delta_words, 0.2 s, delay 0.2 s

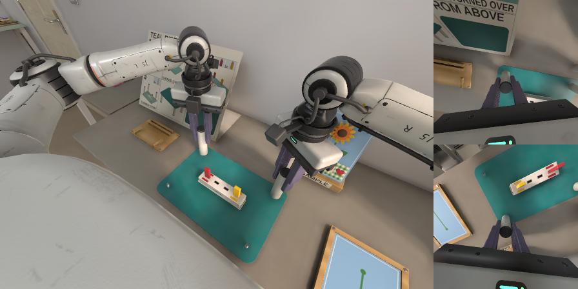R 164 384 238, 0 100 0, -34 0 94, 27. L -45 385 392, 0 100 0, 96 0 -29, 27. Base. Camera 460, 0 73 68, 100 0 0

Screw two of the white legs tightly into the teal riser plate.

R right 0 cw 47 close 5 L cw 47 close 5 B500500500
